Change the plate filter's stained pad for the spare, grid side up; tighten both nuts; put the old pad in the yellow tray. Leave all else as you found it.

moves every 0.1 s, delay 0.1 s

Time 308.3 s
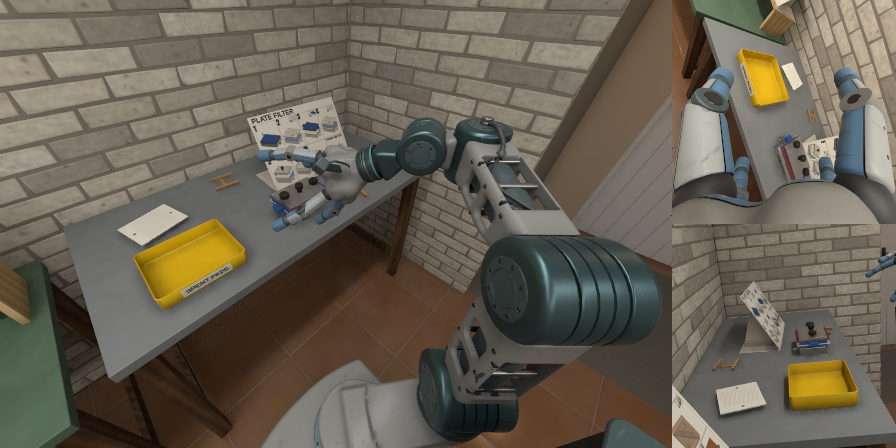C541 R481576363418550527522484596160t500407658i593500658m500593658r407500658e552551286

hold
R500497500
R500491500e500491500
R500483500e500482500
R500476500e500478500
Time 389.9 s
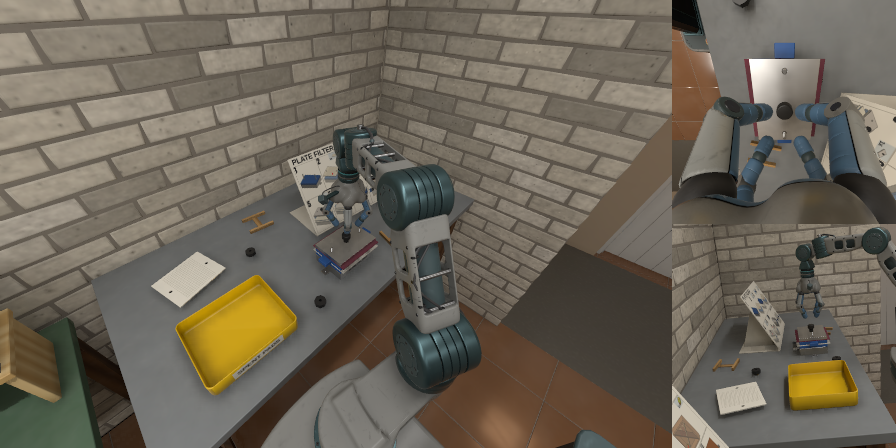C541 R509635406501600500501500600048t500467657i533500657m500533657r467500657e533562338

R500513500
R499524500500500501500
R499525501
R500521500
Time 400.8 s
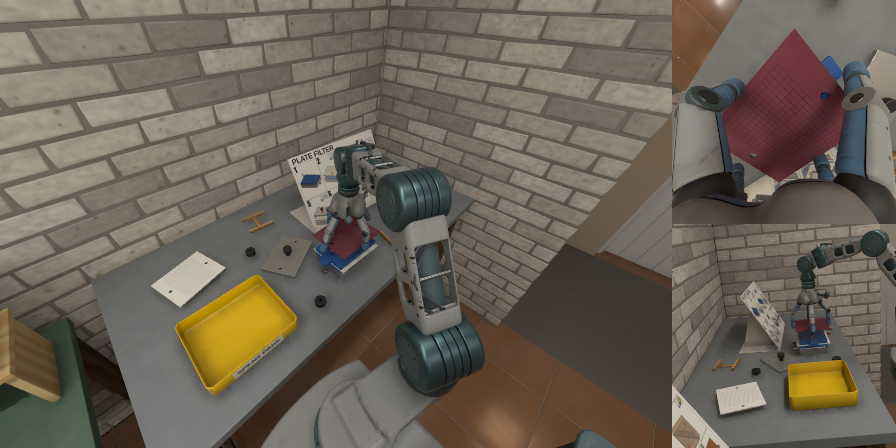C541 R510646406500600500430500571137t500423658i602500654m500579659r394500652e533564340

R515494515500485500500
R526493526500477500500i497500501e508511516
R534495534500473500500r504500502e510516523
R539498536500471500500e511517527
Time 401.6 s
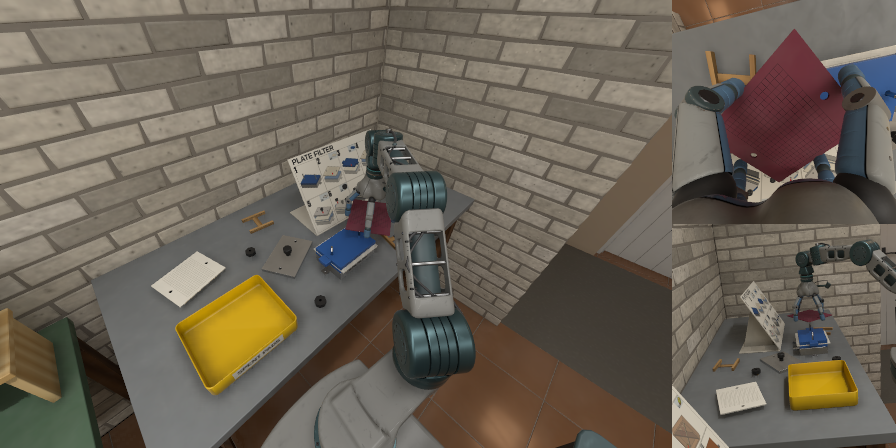C541 R533644427499600499401499514137t500423658i597500656m500579659r402500656e540574356

R550507505501467500500
R544519497501466500500
R531535495501464499500
R516544497501467499500
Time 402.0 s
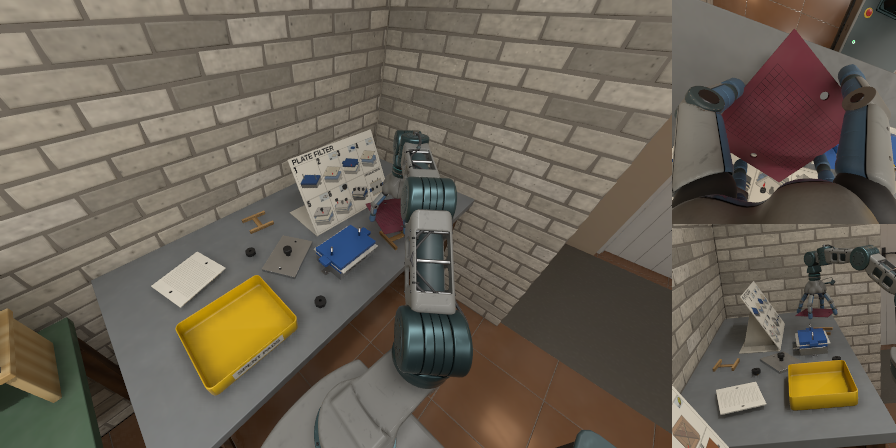C541 R553648431499600499406499465137t500423658i597500656m500578659r402500656e548580359

R506542499501474499500
R502532499501483500500e504514501
R500522499500492500500
R499514500
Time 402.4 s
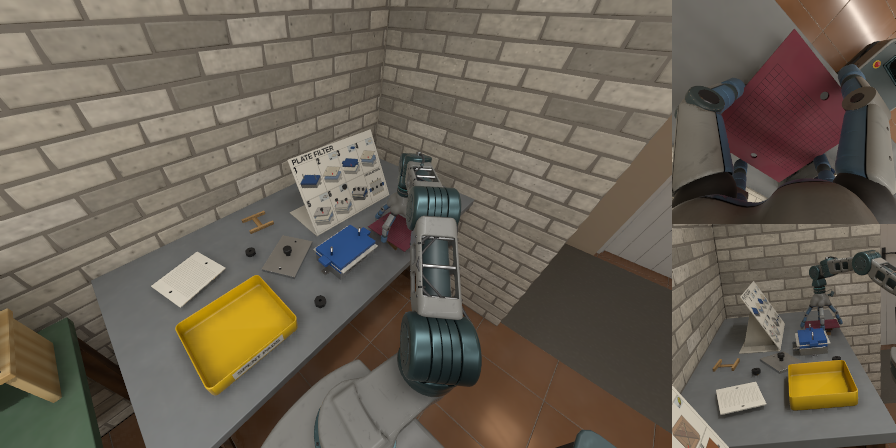C541 R558665430500600500427499431137t500423658i597500656m500579659r402500656e552586360

R499512500
R500509500t500516501m500474501
R501505500t500499500m500499500
R500501500t500498500m500502500
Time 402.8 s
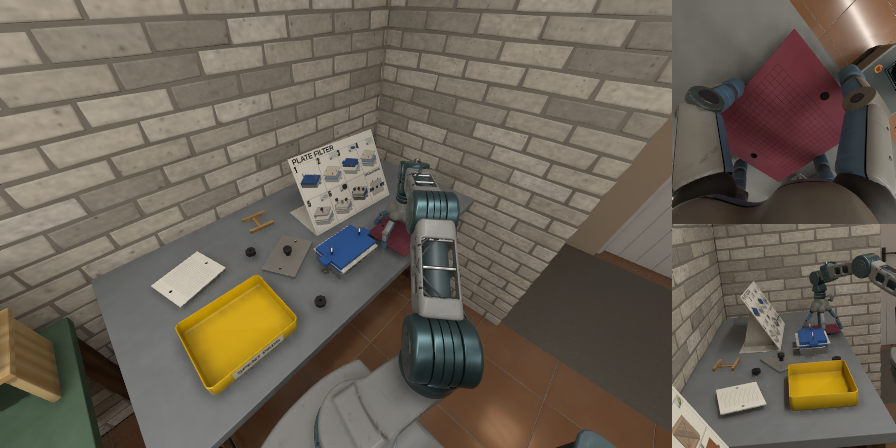C541 R558670430500600500429499430137t500422658i597500656m500579659r402500656e552588360

Rt500496501m500503501
Rt500494500i508500496m500505500r492500496
Rt500493500i517500490m500506500r485500491
Rt500495499i518500489m500504499r480500487
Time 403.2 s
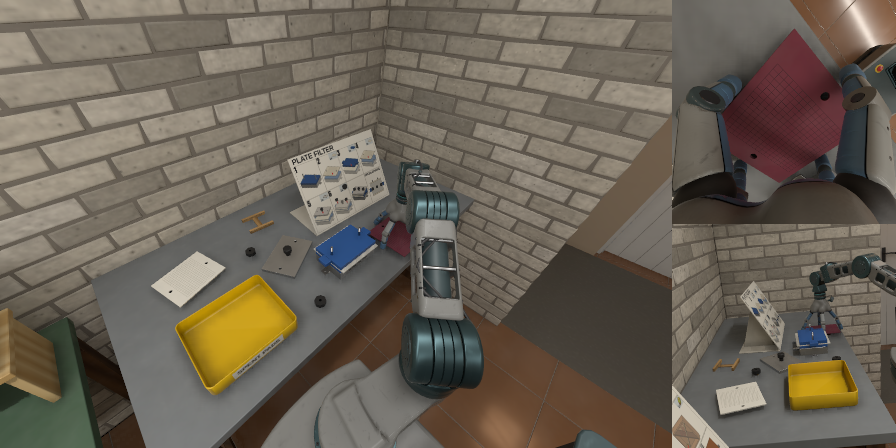C541 R558671430500600500429500430148t500416658i600500654m500584658r399500654e552589360

Ri517500488r483500488
Ri512500491r488500491
Ri509500493r492500494
Ri505500496r495500496
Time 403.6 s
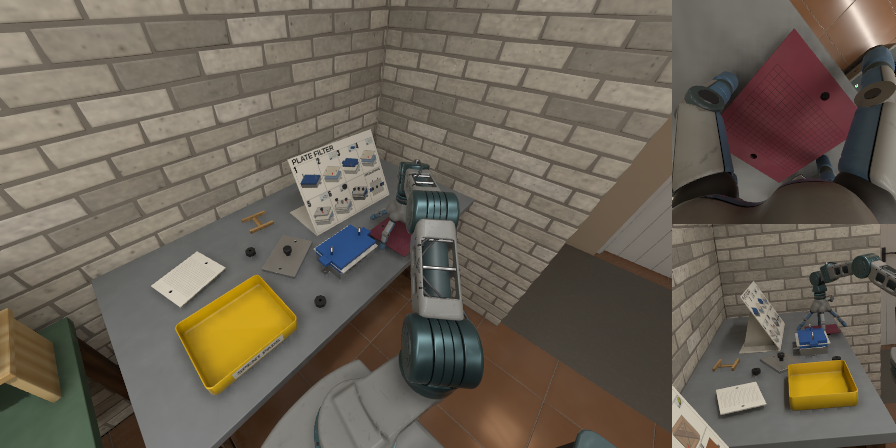C541 R558671430500600500429500430155t500413658i620500642m500587658r380500642e552589360

Ri503500498
hold
R500495500
R500486500
R498472499500503500500t500498500m500503500
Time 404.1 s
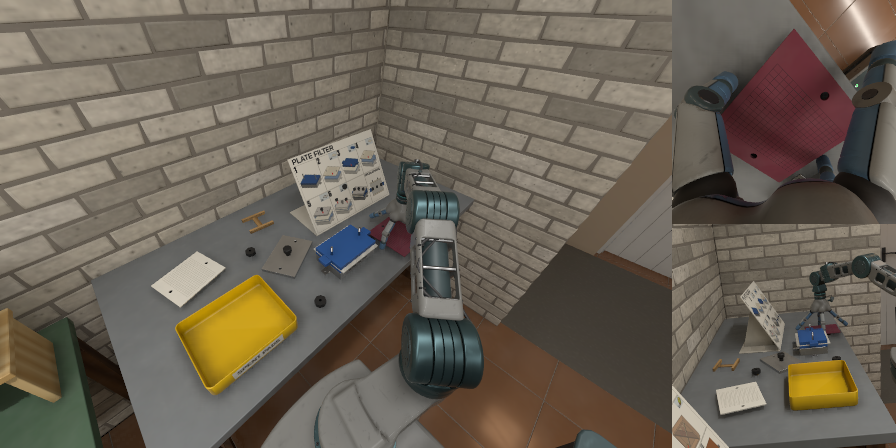C541 R558670430500600500429500430155t500413658i624500638m500587658r376500638e552588360

R494458497500507500500
R485453493500510500500m500502500
R474456487500512500500e489478485
R464465482499513500500e486480482
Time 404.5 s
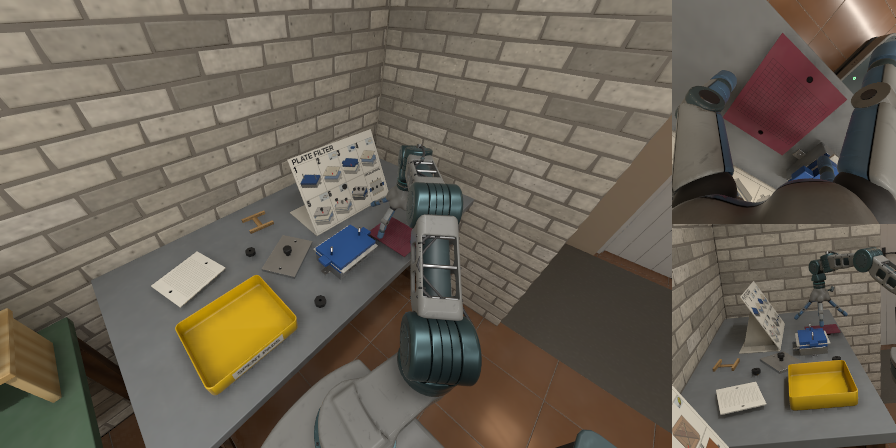C541 R555654429500600500422500437160t500411657i624500638m500590658r376500638e550581357

R457476479499513500500e483479480
R452487477499512500500e482482480
R449494476499510500500e482486480
R449498476499510501500e484489482
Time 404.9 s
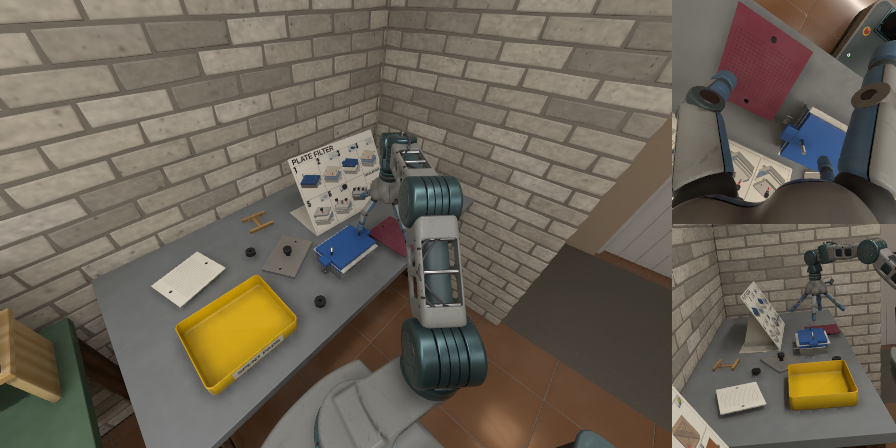C541 R538643420500600501412501453160t500411657i624500638m500590658r376500638e543572348

R449500478499510501500
R448500480500509500500
R447500481500509500500
R447500481499509501500
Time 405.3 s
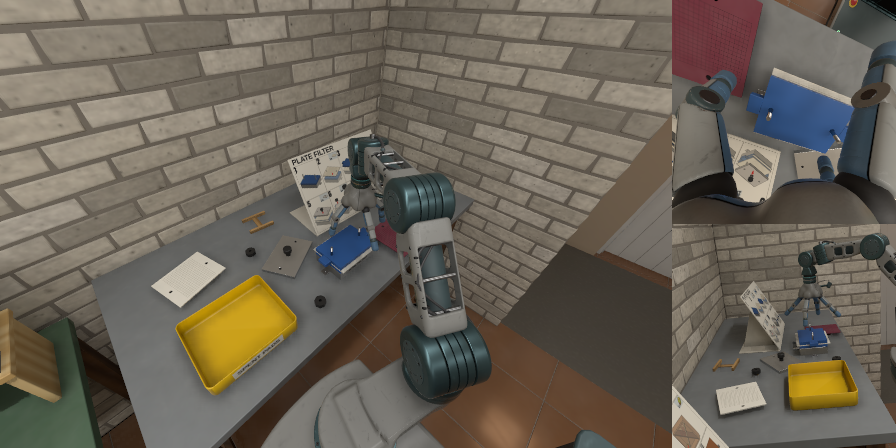C541 R516643411500600501406501466160t500411657i624500638m500590658r376500638e535567341

R447500483499509501500
R446500485499510501500e479502500
R445500486500510500500e476506501
R446500487500509500500e474504503
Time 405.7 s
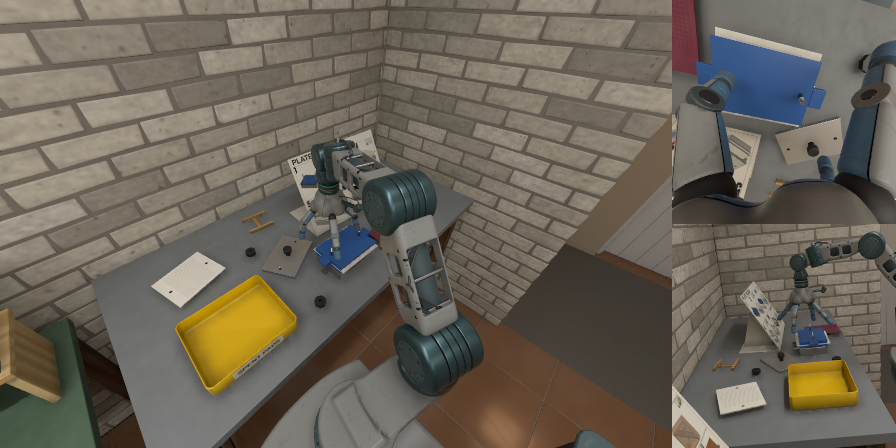C541 R493643403500600500402500481160t500411657i624500638m500590658r376500638e526566340

R445500489500509501500e474503505
R445500490499509501500e472505509
R446500489499509500500e470507508
R446500489500510500500
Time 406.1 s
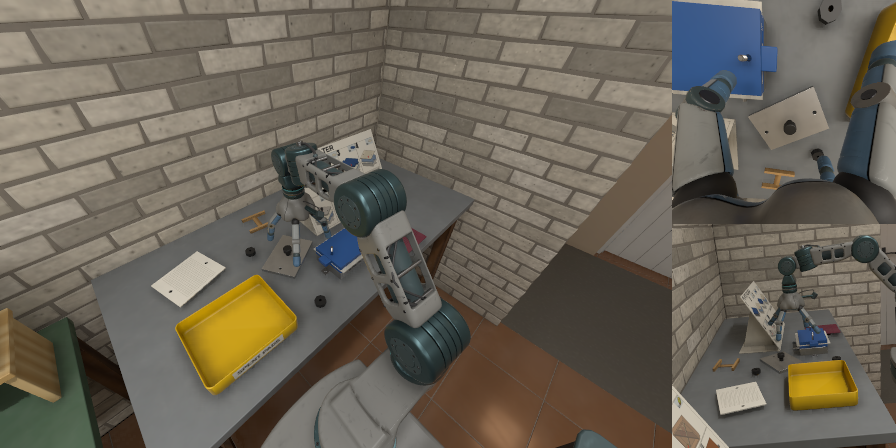C541 R469642398500600500400500495160t500411657i624500638m500590658r376500638e514568342

R445500489500510501500
R445500490500509501500
R446501490500509500500
R445500490500509500500
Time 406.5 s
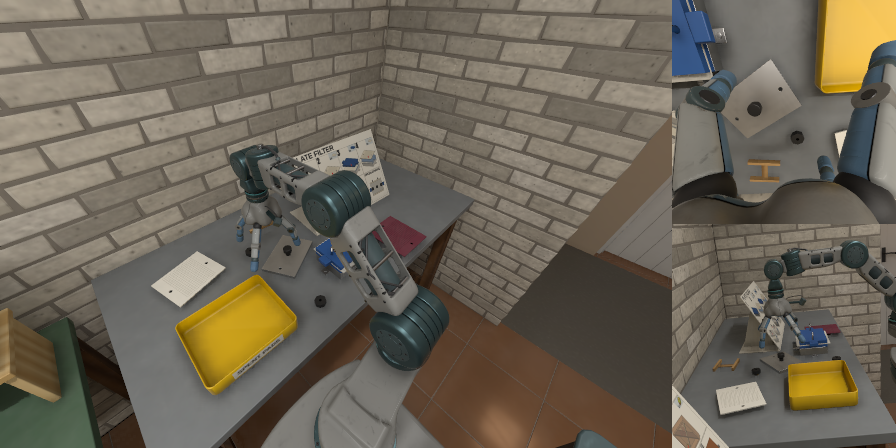C541 R446642393500600500400500510160t500411657i624500638m500590658r376500638e499571345

R445500489500509501500e462514507
R445500489501510501500e460517504
R446500489501510501500e458514503
R445501489500509500500e455513503
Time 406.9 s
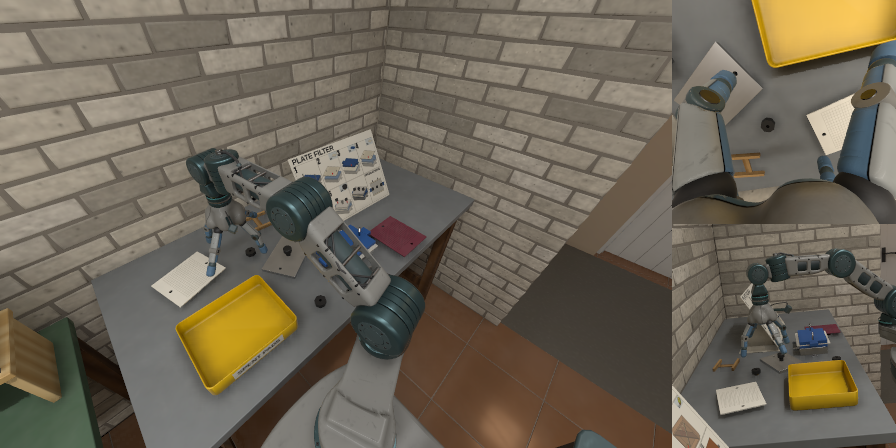C541 R422642388500600500403500524160t500411657i624500638m500590658r376500638e482577348

R445502490500509500500e452511501
R445504490500510501500e453508499
R446506489501511501500e451505494
R452509490501510501500e456505492
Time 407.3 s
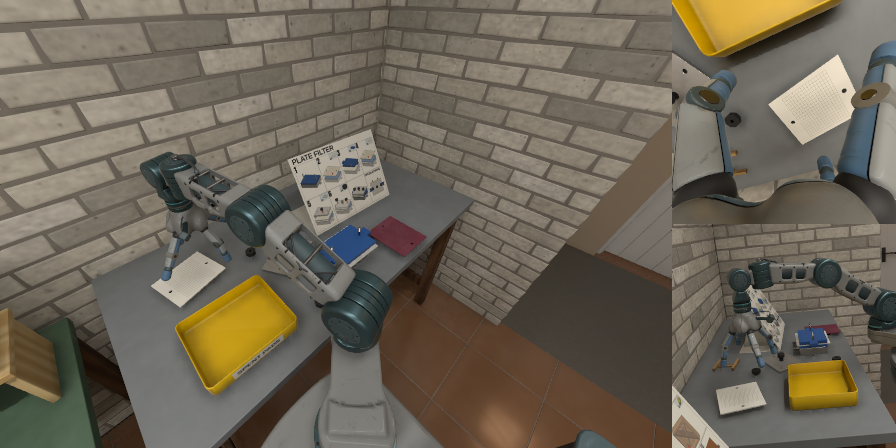C541 R399642384500600499408501539160t500411657i624500638m500590658r376500638e461581349

R463514492501508501500e466507493
R479515495500506500500
R491507499
hold
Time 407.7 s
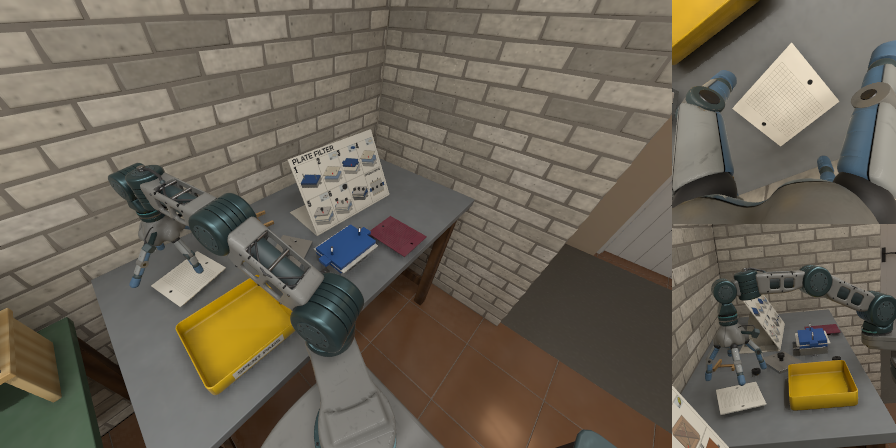C541 R383648380501600499414501550160t500411657i624500638m500590658r376500638e446585346

hold
hold
hold
hold
hold
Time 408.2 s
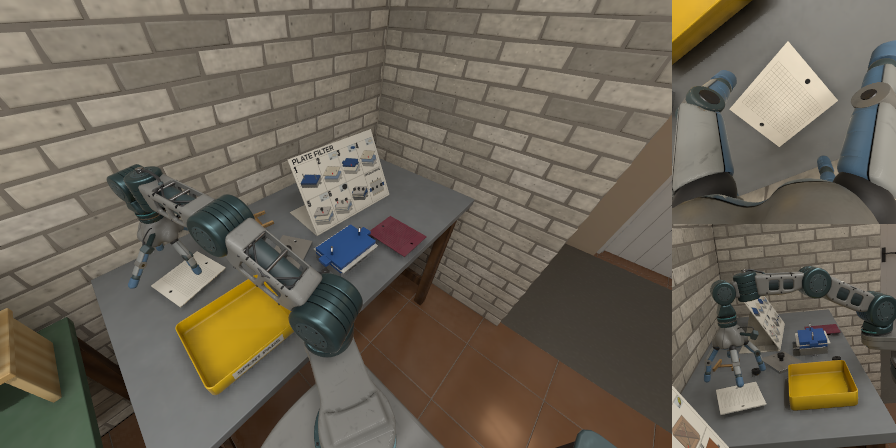C541 R382648380500600500414500550160t500411657i624500638m500590658r376500638e446585346

R501517499
R502534499
R503540500500500501500
R502536500
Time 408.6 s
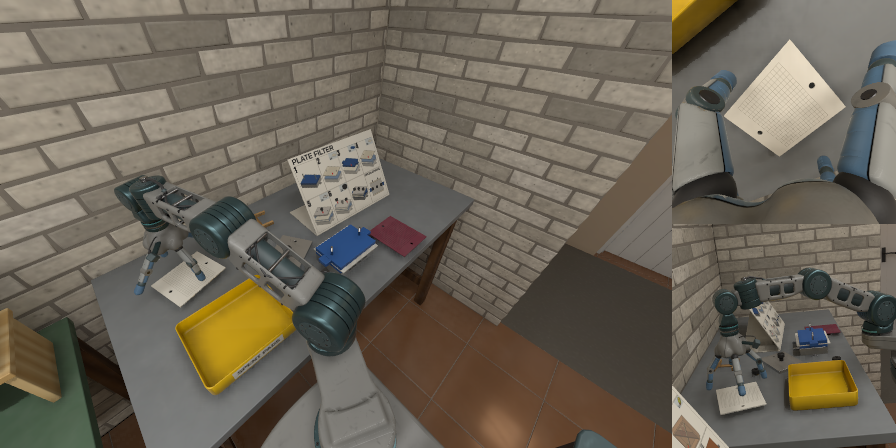C541 R383658380500600500414501550160t500411658i624500638m500590658r376500638e446587346

R501528500
R501522500
R501512500
hold
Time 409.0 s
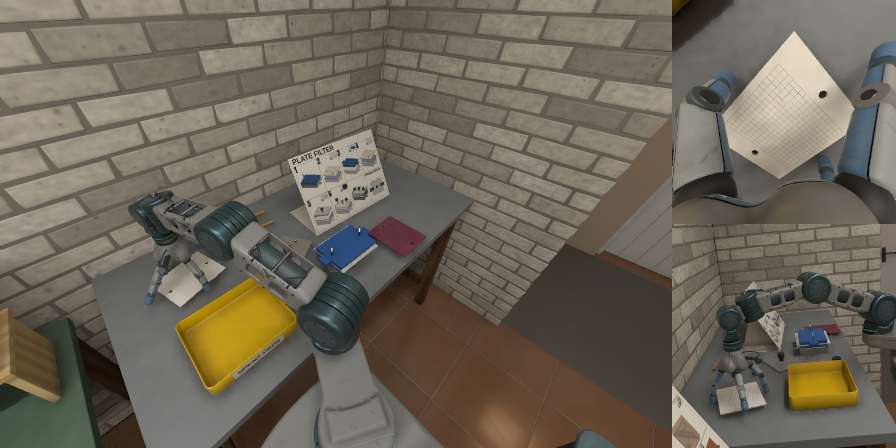C541 R383669380500600500414500550160t500411658i624500638m500590658r376500638e447590347

hold
Rt500506500m500494500
R500500500t500512500m500488500
Rt500505500m500497500
Rt500508502i499500501m500487503r501500501
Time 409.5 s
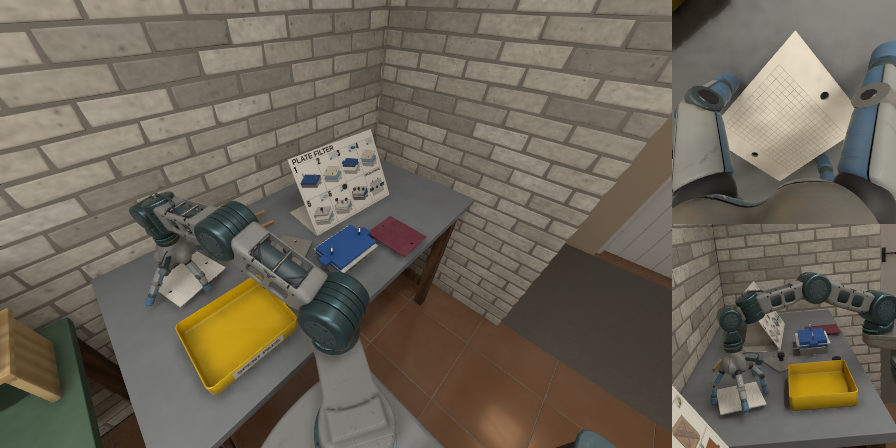C541 R383670380500600500414500550149t500417658i624500638m500584658r376500638e447590348

Rt500520502i496500503m500468502r504500503
Rt500534500i493500506m500449497r507500506
Rt500534499m500448495
Ri493500505r507500505
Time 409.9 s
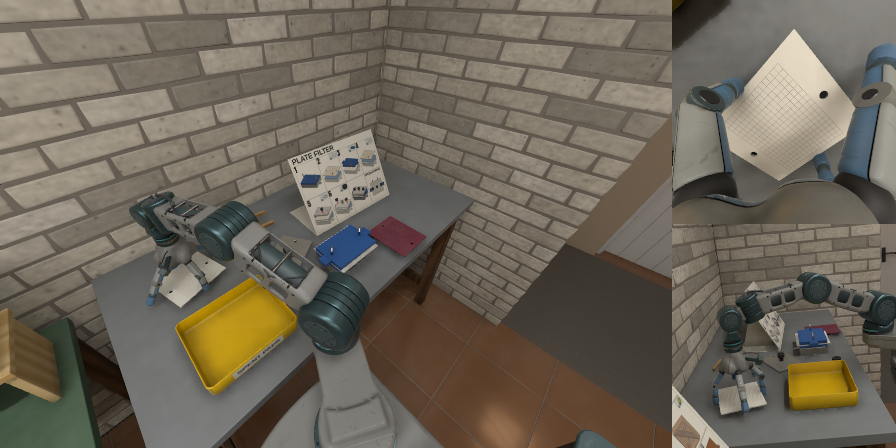C541 R383670380500600500414500550137t500422658i620500641m500579659r380500641e447590348

R500500500t500531500i493500505m500448496r507500505
Rt500529500i493500505m500451497r507500505
Rt500527501i493500505m500454498r507500505
R500499500t500525501i493500505m500457499r507500505
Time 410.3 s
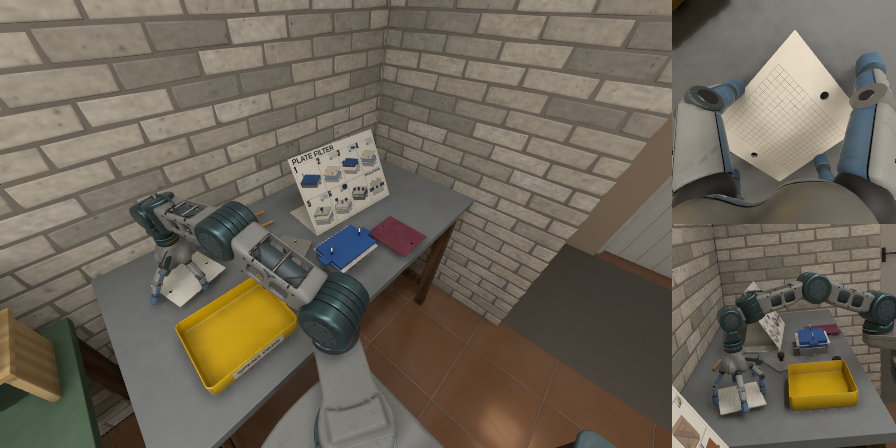C541 R383670380500600500414500550137t500423658i613500647m500579658r387500647e447590348

R500492500t500524501i493500504m500458499r507500504
R500483500i493500504m500459499r507500504
R503471500500501500500t500523501
R507461501500502500500i495500503m500460500r505500503e509487499
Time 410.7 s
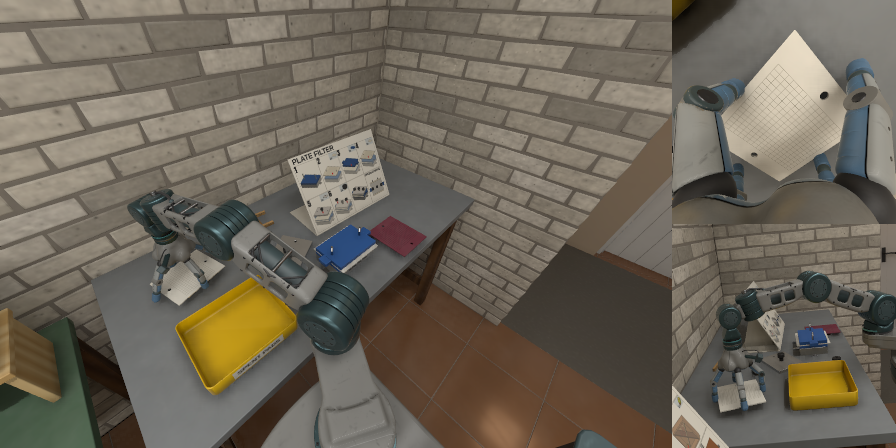C541 R383666380499600500414500550137t500423658i604500652m500579658r396500652e447589347

R516456503500503500500
R526458506500503500500t500523501i497500501m500462500r503500501
R536465507500504499500t500522501r501500500
R544474508500504499500m500463500r501500500
